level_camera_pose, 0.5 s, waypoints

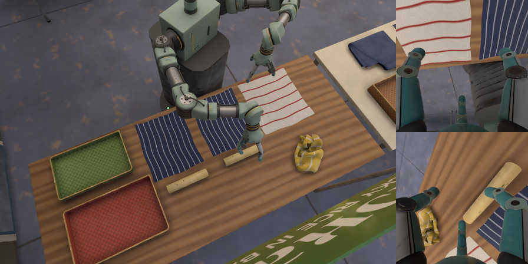R 276 1067 326, 17 86 -49, -38 52 77, 95, tips 0 -56 146, 48 28 147, -48 28 147. L 318 985 739, 0 100 0, -68 0 -73, 142, tips 0 82 147, 71 -41 147, -71 -41 147. Base. Camera 1203, 0 93 37, 100 -1 0
R569767331517586451462552577095t500500500i500500500m500500500 L579746435500600500432500427142t500500500i500500500m500500500 B500500500

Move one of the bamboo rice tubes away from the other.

R560778338507598481459520589096t500501501
